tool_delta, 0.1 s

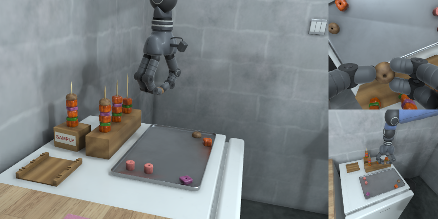R -1 248 930, 1 100 0, -67 0 -74, 17, tips 0 -21 158, 15 18 160, -15 19 160. Base. Camera 419, 2 31 95, 100 -6 0

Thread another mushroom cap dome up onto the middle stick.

R462518476500499509485t500503498i500497498m500497498 B500500500
